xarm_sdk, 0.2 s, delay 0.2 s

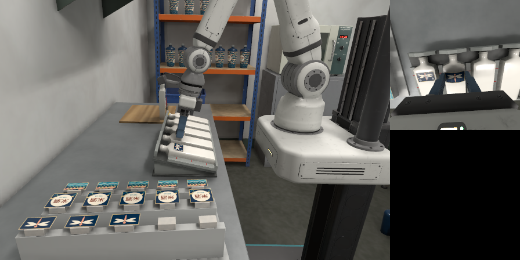R 443 46 94, 20 0 -98, 1 -100 0, 46. Base. Camera 405 810 383, -1 -94 -35, -100 0 2
arm.set_servo_cartesian([442.9, 46.4, 93.8, 180.0, -11.8, 0.6])
arm.set_gripper_position(355)
base.move(0.0, 0.0, 0.0)

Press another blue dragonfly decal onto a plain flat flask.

arm.set_servo_cartesian([445.1, 47.5, 83.0, 180.0, -11.7, 0.6])
arm.set_gripper_position(440)
